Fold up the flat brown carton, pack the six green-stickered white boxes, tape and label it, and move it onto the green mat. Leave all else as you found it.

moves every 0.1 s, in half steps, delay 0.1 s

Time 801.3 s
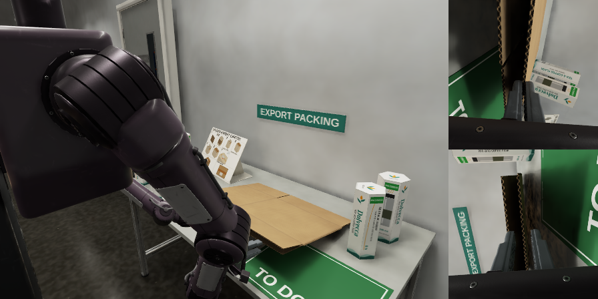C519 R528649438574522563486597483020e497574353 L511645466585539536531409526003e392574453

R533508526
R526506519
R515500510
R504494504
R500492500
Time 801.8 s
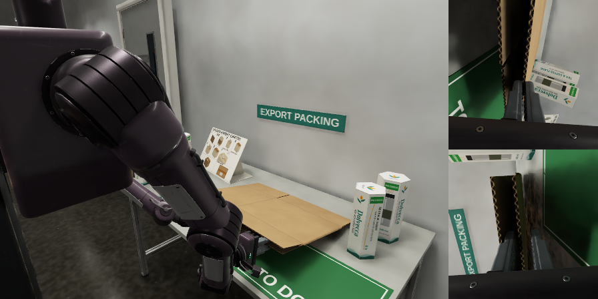C519 R535651444575522563486597483006e495574357 L511645466585539536531408526003e392574453

R499492499
R499492499 L499498496
R499488499499498499500 L499492496
R496464493486496491500 L497456491496502504500
R493436487475492482500 L496414490
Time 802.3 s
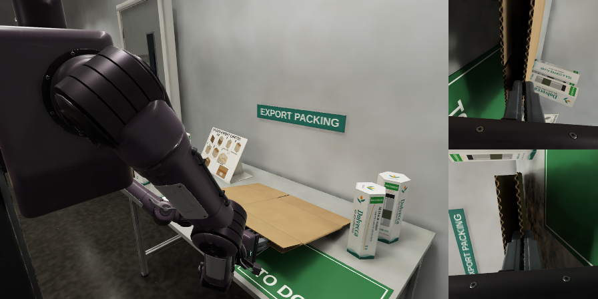C519 R535649444574523563486597480003e501572355 L511643466585539536531409526003e389573455

R490420487469490479500 L493394493
R488418490465488478500 L490390498502502496500
R485420492464488476500 L487390504502502496500
R483424497463488475500 L486392511497502500500e470458542
R482426501463486475500 L483396516497502503500e470452542
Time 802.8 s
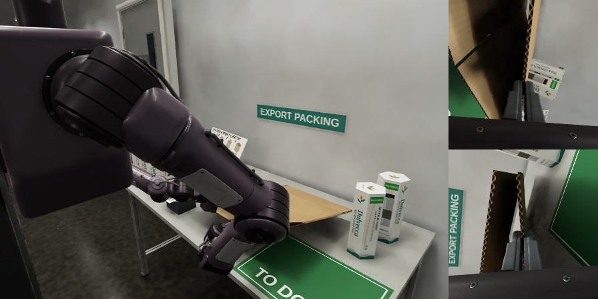C519 R532628441573528562506588453003e519559352 L508615466584541535532410528003e379563466

R481428504463486475500 L480400522497502503500e469452537
R479432506463486475500 L475406526497504503500e466448534
R476434509461486476500 L472408532497504503500e465442533
R473432518457482475500 L466404543498502504500e461434531
R470426526453480470500 L460400557497502506500e460424530
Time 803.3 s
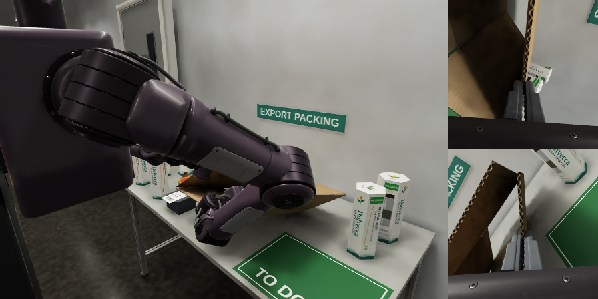C519 R526609444571534562529565430003e528544357 L502590475582546533536412532003e368548475

R465428533450478467500 L454404568494502505500e458418526
R462434536449478469500 L448414573496502507500e458420517
R459444536450476470500 L443428573496500507500e460424507
R458450534451474469500 L438440575496500507500e460428499
R454460533451472469500 L433454574497500508500e456432492
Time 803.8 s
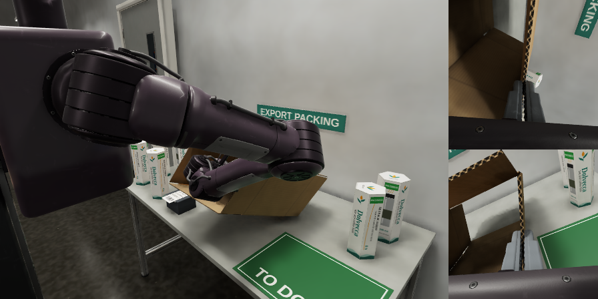C519 R516591455568543560557520420003e530538359 L488567494580553529542417537003e354525479

R451468533451472469500 L430466574497498508500
R448478530453472470500 L424480571498496510500
R445486527453472470500 L420492567498496510500
R443492521453470470500 L418506558497496508500
R443498515453468473500 L415516550497496508500
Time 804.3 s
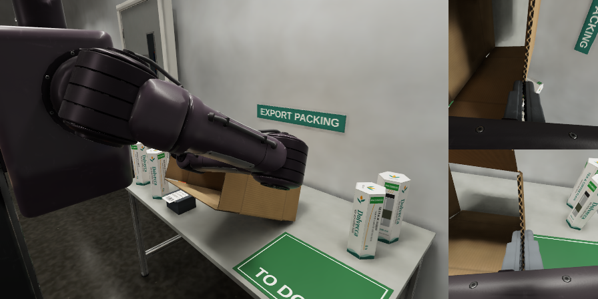C519 R502583464564551557575472440003e522546365 L468561513576560525548422541003e342506472

R442506508453468473500 L414526540497496511500
R442512503454468475500 L416532530497498511500
R459510497469478482500 L442524517
R485506495486492491500 L476510506
hold
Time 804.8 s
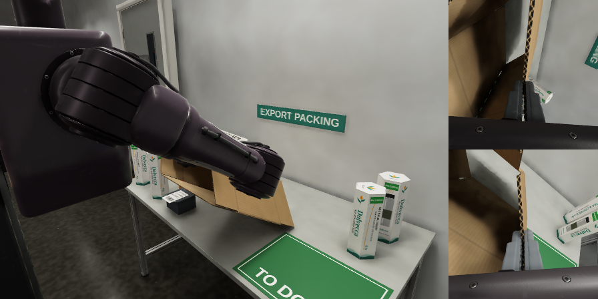C519 R488585467561557554578443473003e515552369 L449567521573565522552427545003e338496466

hold
L500502500504494502521
hold
hold
hold
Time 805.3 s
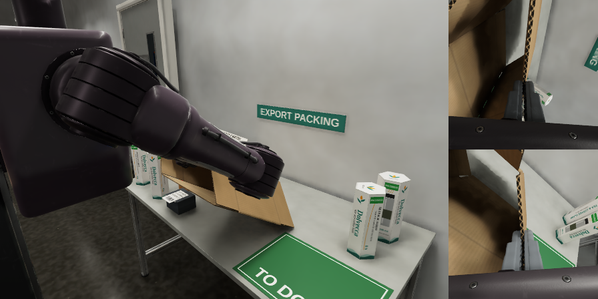C519 R489585467561557554577443473003e515552369 L449567521572565524551427545007e338495466

hold
L502500496501500501500
hold
hold
L499498496
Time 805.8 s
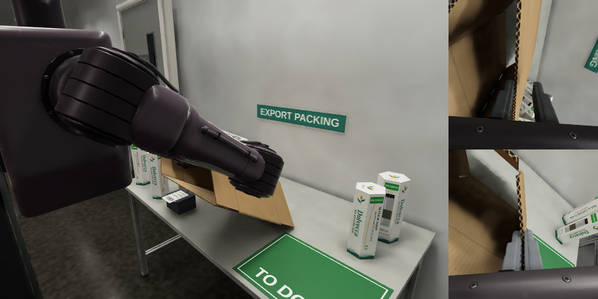C519 R489585467562557554577442473003e515551370 L449567522571566525552427545024e338496466

L479478489
R500498494 L457456480503500500526
R513488488504506507500 L453460476516502502500e477450453
R532476481515518516500 L464484473534506507500e483464461
R543472476519524520500 L477508475549510511500
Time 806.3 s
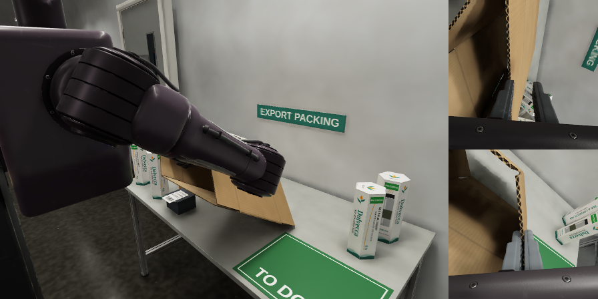C519 R490583466561557555578446469003e518551367 L440561518570565530553424538024e333485457

R546474473519524520500 L487526477562510513500
R545478472519524520500 L489534477569510515500
R540480470522524520500 L491532476569512515500
R538482467522522520500 L489530474566512515500
R535484464521522519500 L488528473568510513500
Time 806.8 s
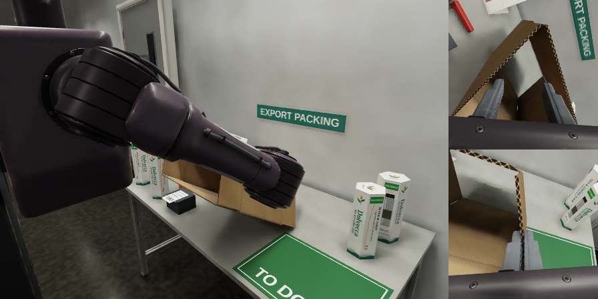C519 R503577459561557554577473442003e524551356 L437568512567548556565426485050e335486459

R536488463521522519500 L491528473568510513500
R537490460522522518500 L491528473569510515500
R528494468515516513500 L494526476572510515500
L498522477570512513500
L513524482570512513500
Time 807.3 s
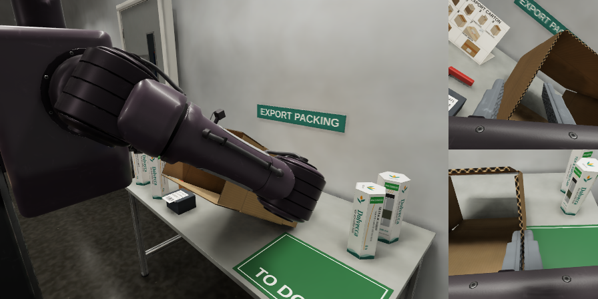C519 R512575451561558554568497427003e527551347 L435576506569516571570461441050e341512471

L530528488570510513500
L529522492551508510500
hold
L504498496
hold
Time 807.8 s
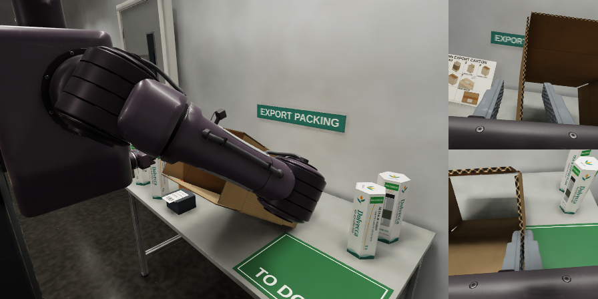C519 R511575451562558554568496427003e527550347 L439582505573493568568496426050e347529473

hold
hold
R499498496
L499496496
hold
hold
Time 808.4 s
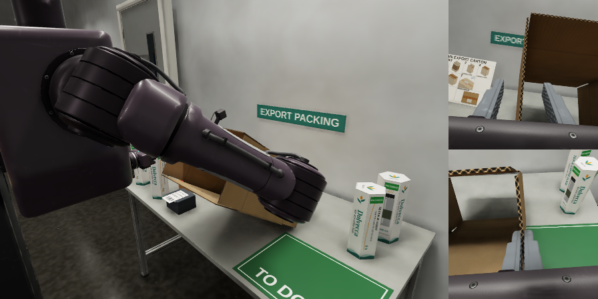C519 R511575451562557554568496427003e527550347 L439581504573493568568496426050e347529473

L517504512503498497500
L535510528504496496500
R499500496 L541506535
L539498532501500501460
L530494524501500501460
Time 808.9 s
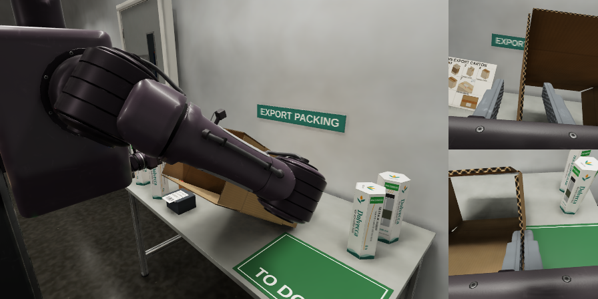C519 R511575451562557554568496427003e527550347 L446583511572491569569496427050e351534474

R499498496 L521496516500500500460
L510496507
L503496500500500500460
L499496496500500500470
L499498496
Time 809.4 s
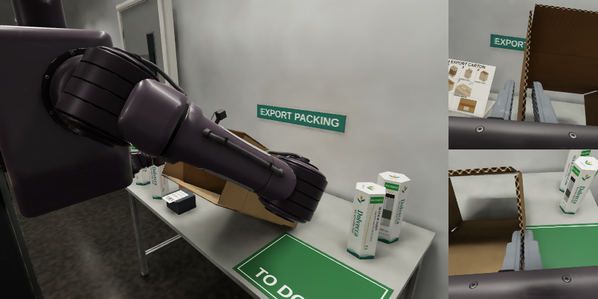C519 R511575451562557554568496427003e527550347 L450582515572491569569496427010e352534474

hold
hold
hold
R500500497500500500514
R500502497501500499507
R500504497
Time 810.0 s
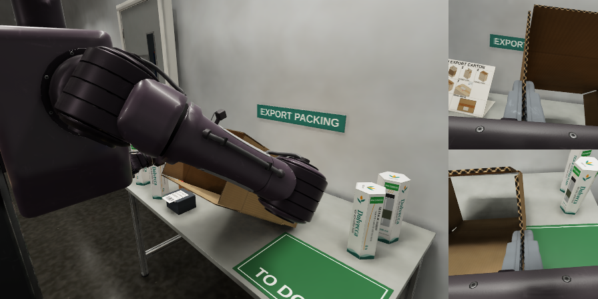C519 R511575451562557554568496427003e527550347 L450582515572490568568496427003e352534474

R501502499503500497500
R497498500513498488500
R497496500522498477500
R500496500525498474491
R503498500526498470500
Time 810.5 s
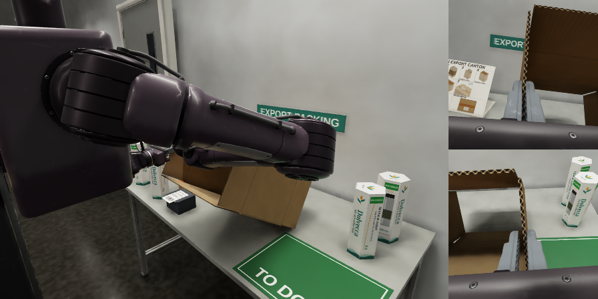C519 R512576452568540562568496427004e534527358 L450582515572491569569496428003e352534474

R501498499528498468500e463372609
R506494497531498466500e440400606
R506490495535498461500e420430608
R504488496539498457500e418472594
R501486499531498468500e444500561
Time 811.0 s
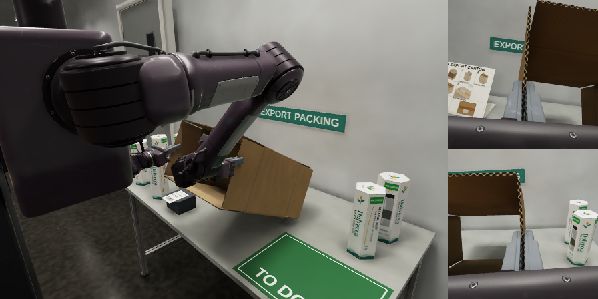C519 R513575452573500569569496427004e520505383 L450582515572488568568496427002e353536474

R499490499e477508525 L500498497
R503466506497500503500e526492472 L501462504490500512500
R505430514485502517500e564486425 L502420511482502522500
R508414520482502522500e574506403 L504402516481502523500
R511420523484500521500e562550403 L507410516482502519500
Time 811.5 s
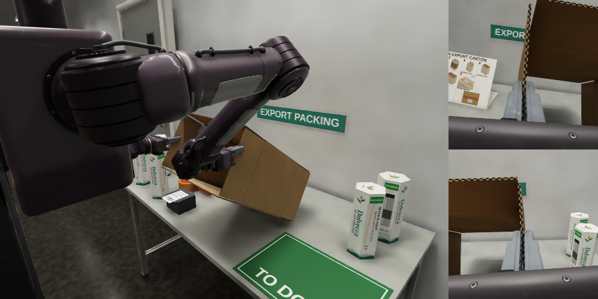C519 R514563456573510568568496427003e530505371 L451570518573510568568497427003e343514473

R512432527487500518500 L512422522485500517500
R512446530488500517500 L512440524487500515500
R512452533488500517500 L515450527487502515500e489464483
R516456534487500518500 L516454529485502517500e499482493
R520460533485500519500 L518458527485502517500
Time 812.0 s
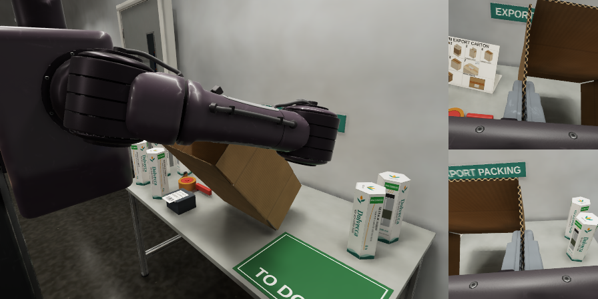C519 R518549465569535563568497427003e531537356 L454554525568536564569498427003e337498466

R526466530488500519500 L520460527487502515500
R529474531490500518500 L525468529487500515500
R532484531488500517500 L527478529487500515500
R533490532487500515500 L529484531488500514500
R530496532487500515500 L529490533488500514500
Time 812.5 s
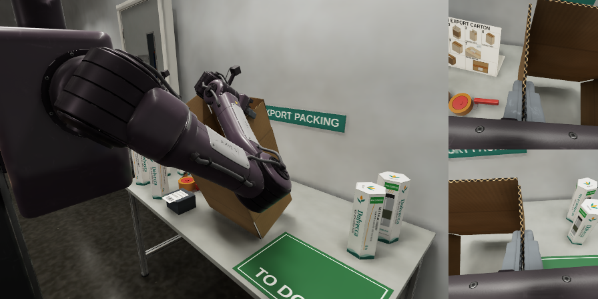C519 R526544475561556557569499427003e514556366 L461547535560557556568499427003e346511475

R529502531487500518500 L527494532488500514500
R529506531487500518500 L526498530488498514500
R527510529485500517500 L527502529490498512500
R526516528485500517500 L527508529488500514500
R526524528485500519500 L526514530487500515500
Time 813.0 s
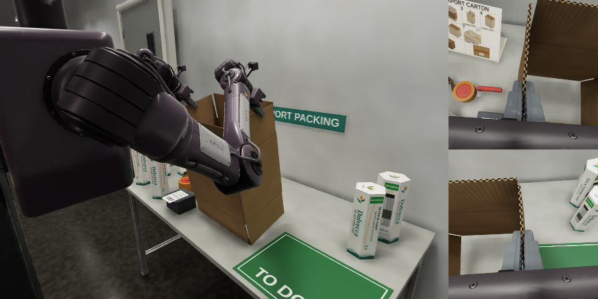C519 R534547485551572548569500427003e504552380 L469548545550573546568500427003e369522486

R518526522487500515500 L519516520491500511500
R505526506 L508516506
R499530493 L500518494500498500500
R498538489 L500520492
R503544492494498503540 L504522493497498497540
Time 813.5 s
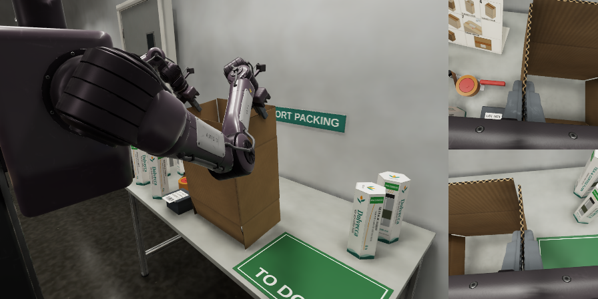C519 R535549488547576546568502427003e503549384 L470552548545577545568502427003e376522487

R510546496493498504540 L510518496496498498540
R510546499491498503540 L513518499494500500540
R508546500491498503540 L510518499494500500540
R506544497493498501540 L506514500496498498540
R500496494500500500536 L497496497500498497534
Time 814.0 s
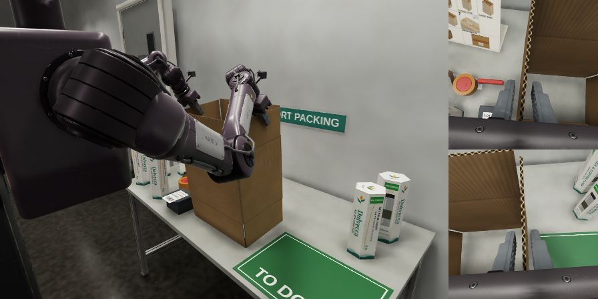C519 R538556489546578543569500427033e503550383 L472555549545578543568501427036e377524487

hold
hold
R496494493
hold
hold
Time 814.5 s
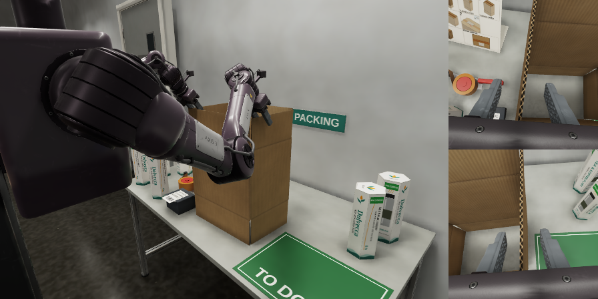C519 R536554487546578543569500427055e502550383 L471554547546578543569500427055e376523487

hold
hold
hold
R490486487 L490486487
R481470480 L482468478
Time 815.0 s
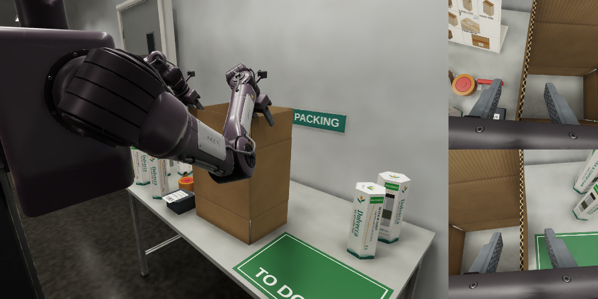C519 R536553487546578543569500427055e502551383 L471554547546578543568501427055e375523487

R473454471 L473450471e487474501
R466442464 L464440465e477462499
R471450469 L470450468e479470498
R485474484 L485476481
hold
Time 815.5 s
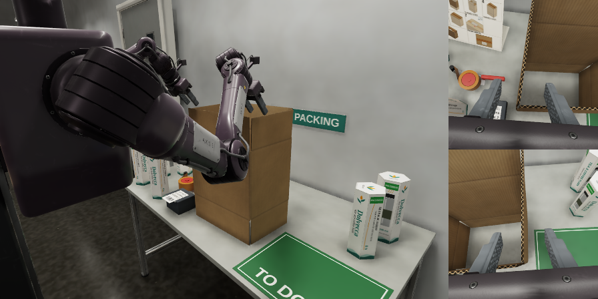C519 R529542481546578543569500427055e499551384 L463542541546577544569501427055e369516486

R504502499
hold
hold
hold
R495496491 L495494491
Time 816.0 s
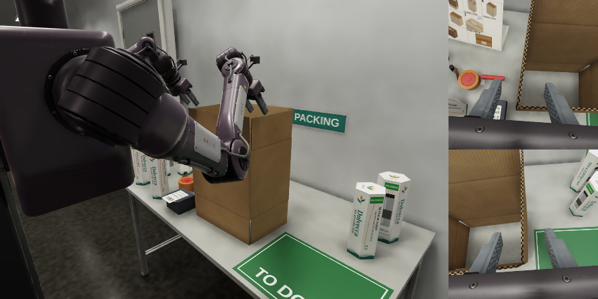C519 R529542481545578543569500427055e499551384 L464543541546578543568500427055e369516486

R497496491 L497494491
hold
hold
hold
R492486486507514516525 L473486471499516490525e444488481
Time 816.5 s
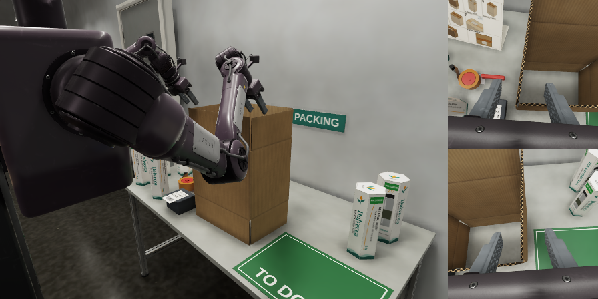C519 R529542481545578543569500427055e499552384 L464542541546578543568500427055e369516486

R484472477515524524500 L445474445499532479500e385472454
R475458485535504505500 L433472434501536475500
R473452495554480479500 L434478433499538476500
R473468489556462469500 L444484435501536477500
R474490481550452469500e502576400 L452490438501534477500e425446417
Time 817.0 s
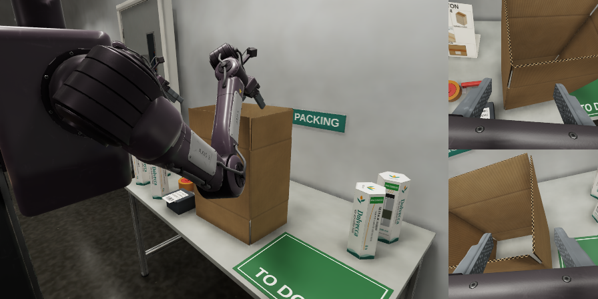C519 R523533478542557571574523437080e498562374 L448537526571566525542489410080e337503467

R470510471543446473500 L451498436499536479500
R463522464538442476500 L441504437499538476500
R458530452532438478500 L431512436499540476500
R455538441525438482500 L427518431499540476500
R458546429519436485500 L430524431498540474500
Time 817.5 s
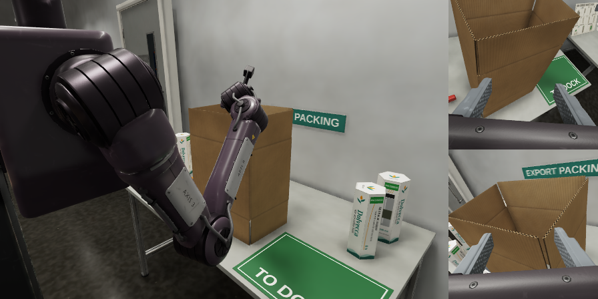C519 R513539467503523597598517493080e488579351 L432539509587549497505484401080e324494446

R464550421514434489500 L436528432499538476500
R467550413512432492500e566486427 L438534435499536476500
R466548406509430495500e592468416 L438540437499536476500
R466546400504430496500e600450419 L437544439499536479500
R466542394502432496500e601434432 L435548440499534479500
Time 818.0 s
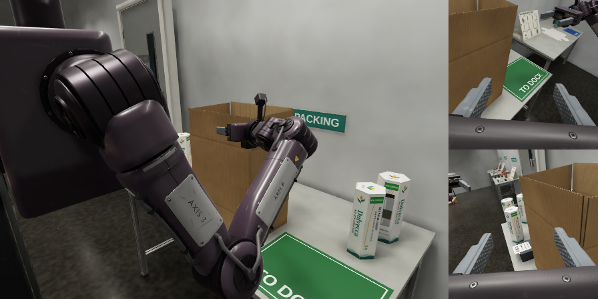C519 R503552443445515582584508554080e505574330 L415549492590529466469486406080e323493441

R468538390497432497500e599420448 L437550442499534479500
R473532393493436498500e590414467 L442550447499530482500
R489518430494462500500e556442486 L464532468499518490500
R501506475499486501500e521476499 L489510486500508497500
Re505494506
